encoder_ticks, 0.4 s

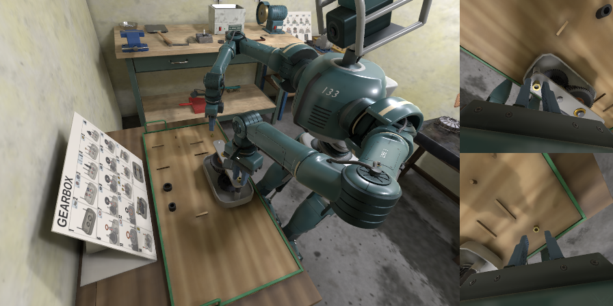R joints 97 70 -109 125 -95 78 -97, 361 -282 76, 1 0 -100, -46 -89 0, 34. L joints 101 32 -101 113 -83 82 -76, 390 90 136, 0 0 -100, 41 -91 0, 22. Torso joints 361. Base. Camera 622 505 676, -31 -67 -68, -93 36 7
3151,2839,811,3468,964,2940,941,34,3202,2416,896,3339,1102,2978,1185,22,361,0,0,2048

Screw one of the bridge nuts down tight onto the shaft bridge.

3151,2839,811,3468,964,2939,941,34,3224,2412,869,3338,1116,2956,1804,22,361,0,0,2048
